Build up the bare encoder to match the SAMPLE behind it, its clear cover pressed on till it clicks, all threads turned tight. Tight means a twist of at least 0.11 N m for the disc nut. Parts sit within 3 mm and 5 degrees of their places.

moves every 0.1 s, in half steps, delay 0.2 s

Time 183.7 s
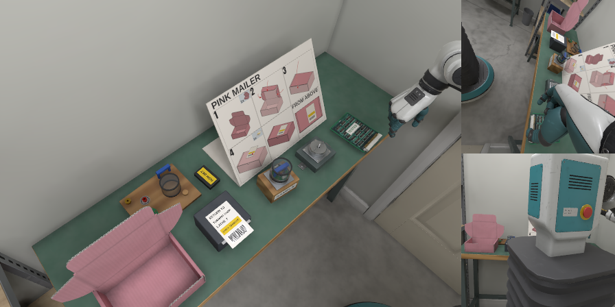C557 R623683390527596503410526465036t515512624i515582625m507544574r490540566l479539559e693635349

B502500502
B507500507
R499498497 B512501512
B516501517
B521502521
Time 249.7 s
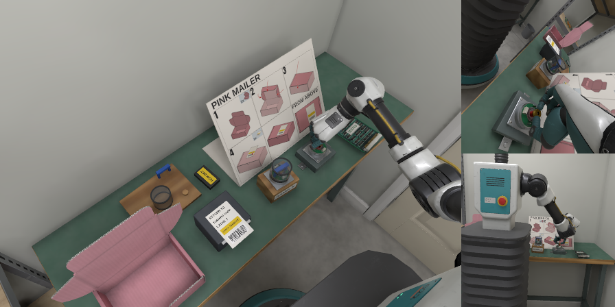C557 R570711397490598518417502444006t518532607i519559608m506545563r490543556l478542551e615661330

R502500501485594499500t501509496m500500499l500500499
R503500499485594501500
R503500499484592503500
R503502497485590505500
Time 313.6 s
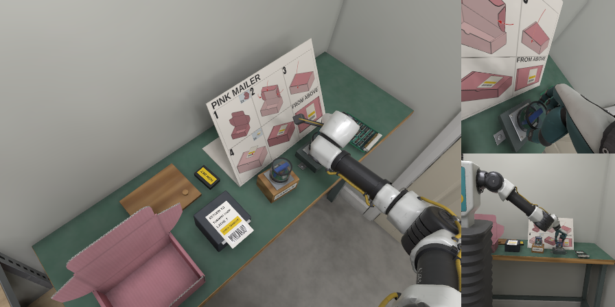C557 R571706396500600500532500595035t514513624i515580625m506545563r490543556l478541551e595647297

R499496497
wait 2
Rt501508500i501492500
Rt500501500i500499500
Rt500498500i500502500
Rt500496500i500504500
Rt500496500i500504500
Rm500500501
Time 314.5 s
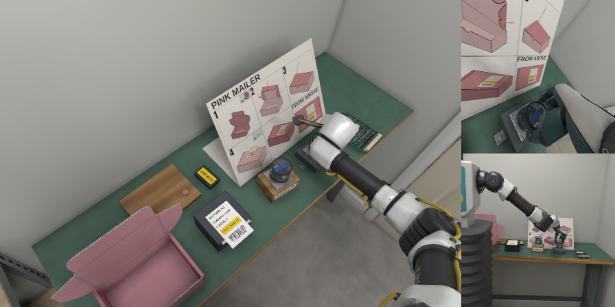C557 R571707396500600500532500595039t514510624i515583625m506545563r490543556l478541551e594648297

Rm500499505r500499502l500499504
Rm500498507r500498506l500499503
R499490497m500499507r500499504l501497504
R499480497m500500506r500498506l501498503
R501470496r500499505l501499503
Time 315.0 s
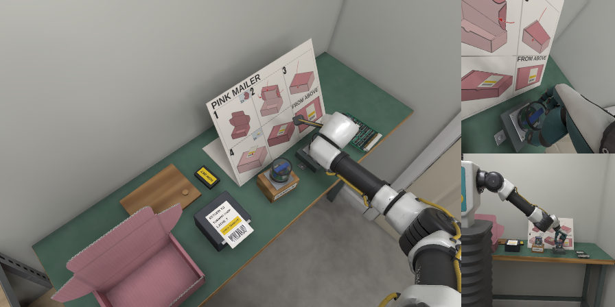C557 R571707396500600500532500595042t514507624i515585625m506543569r490542560l478540554e594648297

R501468496
R500474496r500500502l500500502
Rt501501500m500500501
R499492497r500500501
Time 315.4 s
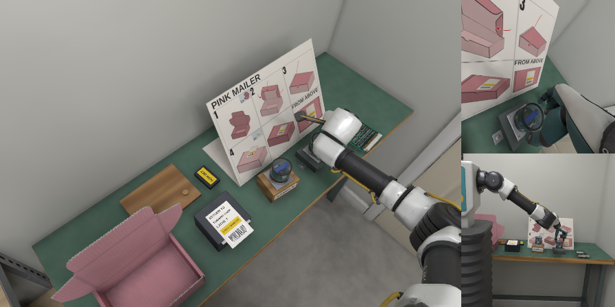C557 R571702396500600500532500595042t514507624i515586625m506543573r490540565l479539558e597644298

Rl500501501
Rt500512500i500488500
hold
Rt500511500i500488500
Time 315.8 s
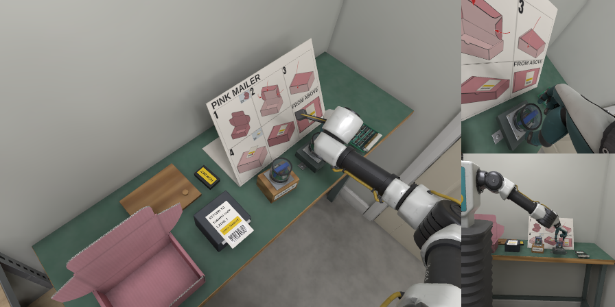C557 R571701396500600500532500595041t515508624i515585625m506543574r490540566l478539559e599642298

Rt500508500
Rt500501500i500495499
Rt502517496i503479494m500500498r500500498l501500498
Rt501503499i501494499m500501500r500500499l501500500
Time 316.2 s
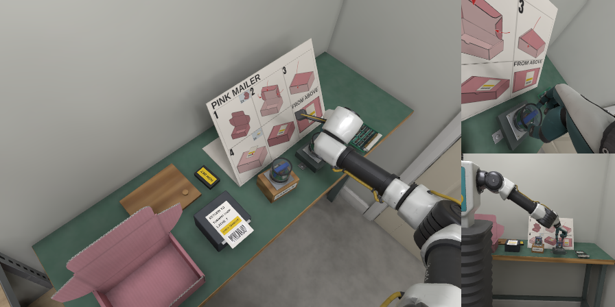C557 R571701396500600500532500595021t515522624i515572626m506543574r490540566l478539560e599642298

Rt501518495i502484495m500501498r500500498l500500499
R498500499t499494502i498510503m500500501r500500501l500500501
R498506499
R499512497
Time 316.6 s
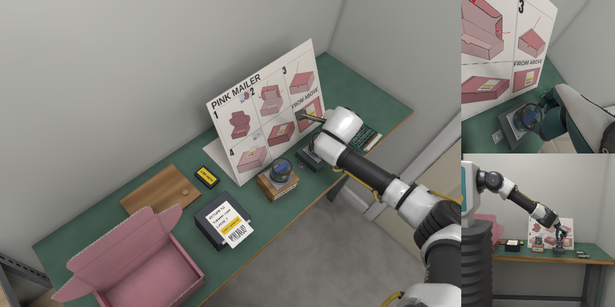C557 R571701396500600500532500595001t516534621i517556622m506544573r490540565l479539559e599642298

R499514497
R499520497i500505501
R499526497t500496501
R501528496i500506501
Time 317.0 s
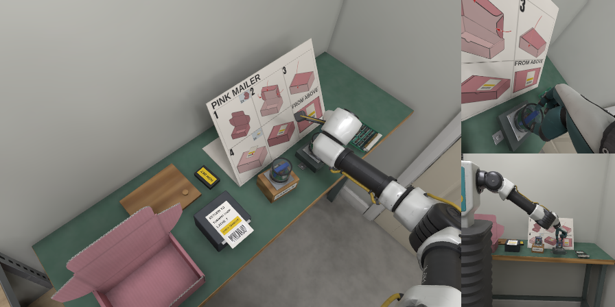C557 R571702396500600501532499595013t515527624i515565625m506543574r490540566l479539559e597644298

Rt500495501i499506501
R501522498i499506501
R501512496t500494501
R501502496t501481501i500520500
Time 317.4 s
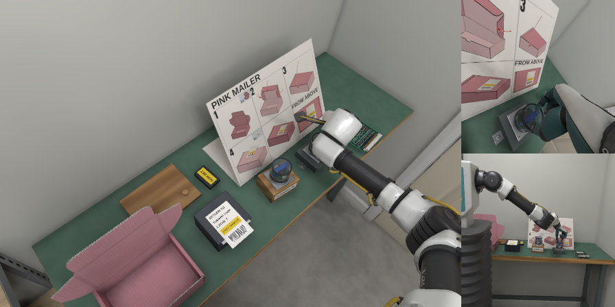C557 R571702396500600501532499595013t514527624i515567625m506543574r490540566l479539559e596645298

R500492496t501472500i500530499
R498488495t501471499i500530498
Rt500490499i500508499
R497488497t500504500i500494501
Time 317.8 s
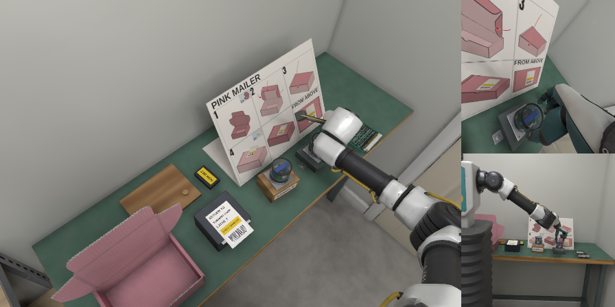C557 R571702396500600500532500595046t515506625i515590625m506543574r490540566l479539559e597643298

Rt500508501i500491502
Ri500494501
Rt500503500
hold
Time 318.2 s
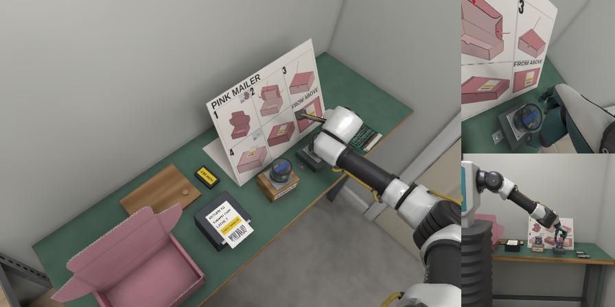C557 R571701396500600500532500595046t515505624i515589625m506543574r490540566l479539559e598642299

R499500497
R499508497
R499520497
R499526497
R499526497
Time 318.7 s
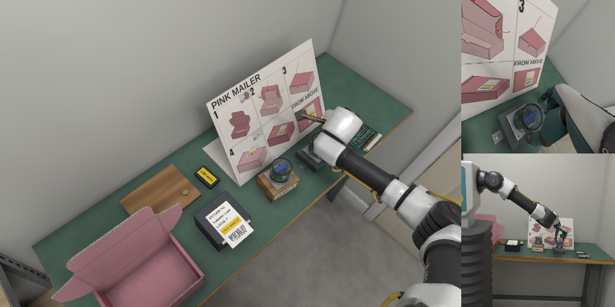C557 R571701396500600500532500595043t515507624i515587625m506543574r490540566l479539559e598643298

R498514499
hold
hold
Rt500505500i500495500
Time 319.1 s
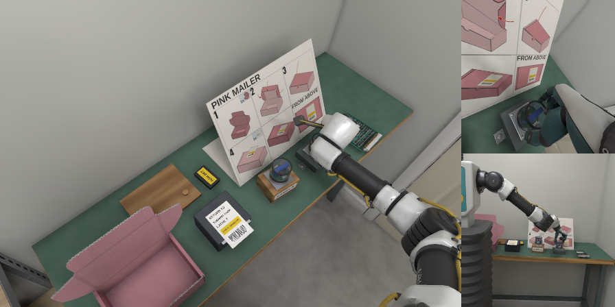C557 R571707396500600500532500595043t515507624i515587625m506543574r490540566l479539559e595647297

hold
Ri500495500
Rt500504500i500499500
hold
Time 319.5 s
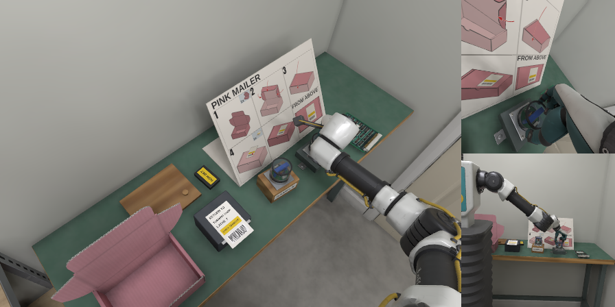C557 R571707396500600500532500595038t515510624i515583625m506543574r490540566l479539559e595648297

Rt500499500i500499500
Rt500502500i500496500m500500499r500500499l500500499
R499494497m500500497r500500497l500500498
R499490497t500503500i500496500l500500497
R499488497i500496500m500500497r500500497
R499486497r500501498
hold
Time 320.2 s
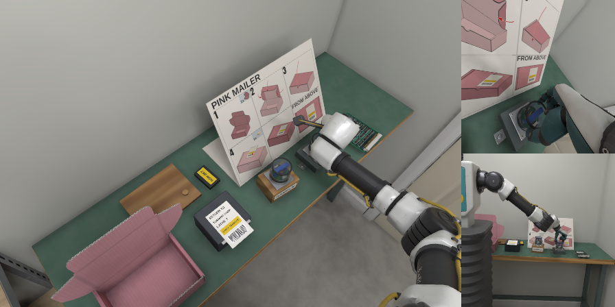C557 R571707396500600500532500595036t515512624i515582626m506543572r490540564l478539558e595647297

hold
Rm500500499
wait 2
Rt500501500i500498500
Rt501500500i501500500m500500501
Rt500498500i500502500
Rt500495500i500504500
Rt500493500i500507500m500500501r500500501l500500501
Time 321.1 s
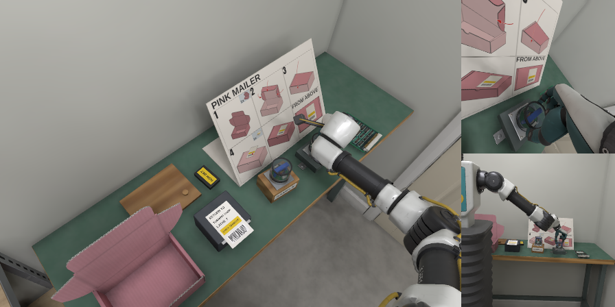C557 R571705396500600500532500595036t515512624i515583626m506543569r490541562l478539556e596646297

Rt500494500i500505500m500500503r500500502l500500502
Rm500500503r500499503
Rm500500503r500500502
R499492497r500500502l501500501
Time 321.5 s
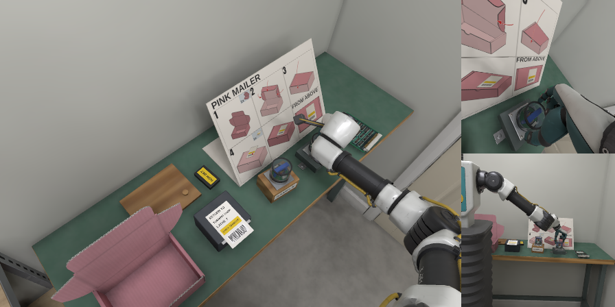C557 R571705396500600500532500595046t515506625i515589626m506543571r490541563l478539557e596646297

R499486497
R498474499500504500500
R498460499500512500500r500499501l500500501
R498442499500522500500
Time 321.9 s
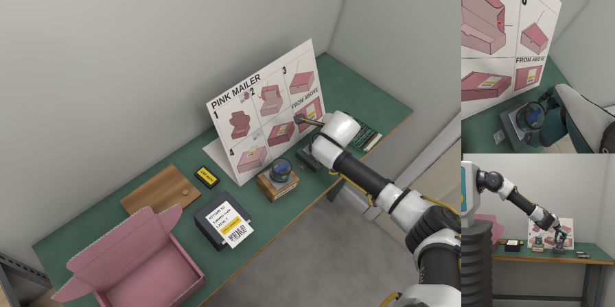C557 R571704396500600500532500595047t515504624i515589626m506543574r490541565l479539559e596645298

R498428499500534500500
R498424499500540500500
R499428497500542500500
R499442497500538500500
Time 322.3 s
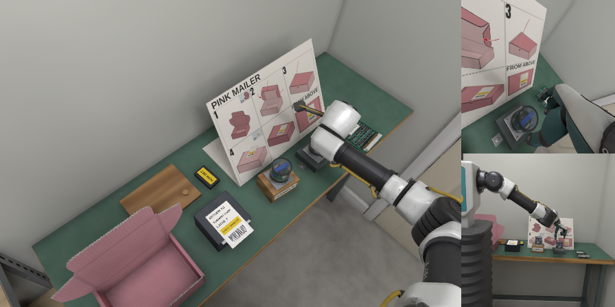C557 R571694396500600500546500589047t515504624i515589626m506543574r490540566l479539560e598641300

R499458497500528500500
R500474496498516499500
hold
R499496497500502500500
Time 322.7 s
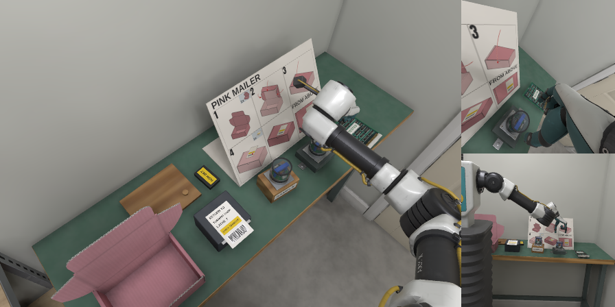C557 R571683396499600501567500574047t515504624i515589626m506543574r490540566l479539560e593641304

R499498497
hold
hold
hold
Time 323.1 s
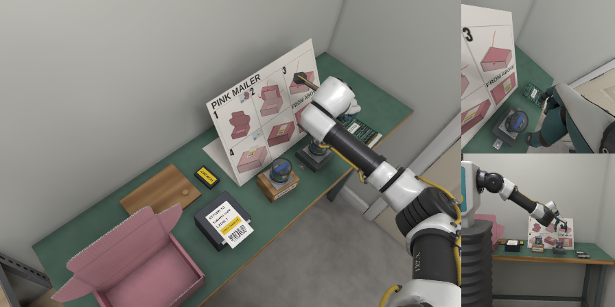C557 R571682396499600500569500572047t515504624i515589626m506543574r490540566l479539560e592641305

hold
hold
hold
hold
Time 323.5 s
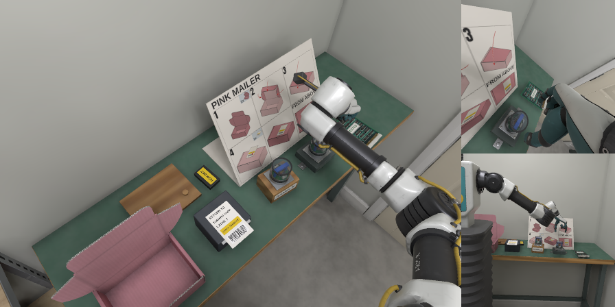C557 R571682396499600500569500572047t515504624i515589626m506543574r490540566l479539560e592641305

hold
hold
hold
hold
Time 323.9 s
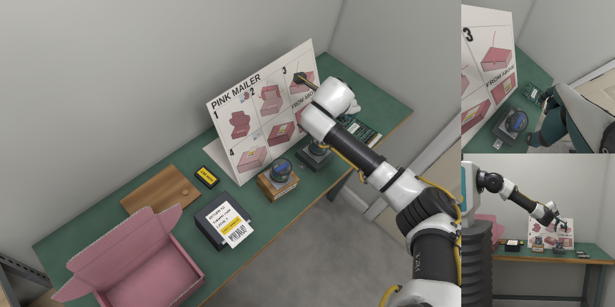C557 R571682396499600500569500572047t515504624i515589626m506543574r490540566l479539560e592641305

done
